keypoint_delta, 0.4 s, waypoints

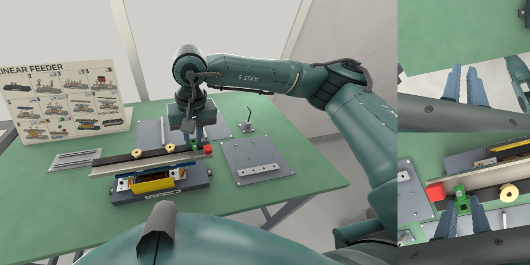R -16 321 286, 1 100 0, -98 1 -21, 21. L -462 254 135, 0 100 0, 97 0 -25, 11. Base. Head -11 45. Camera 489, 0 71 71, 100 0 0

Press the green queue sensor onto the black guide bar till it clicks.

R500507500491500498510500502 L500500500 B500500500
